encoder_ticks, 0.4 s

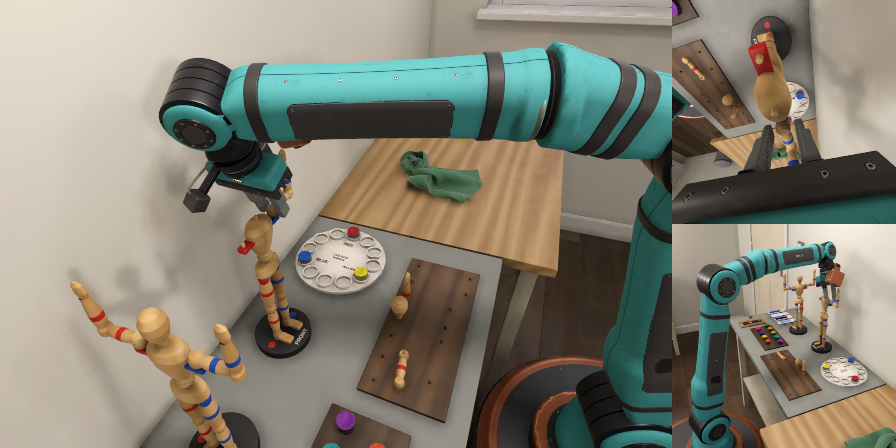R joints -21 7 84 -21 96 108, 693 156 290, 2 -38 -92, 100 4 0, 29. Camera 324 562 679, 41 -66 -63, -88 -48 -7
1809,2132,2999,1805,3139,3275,29

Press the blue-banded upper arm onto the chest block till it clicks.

1805,2138,2955,1803,3177,3265,0
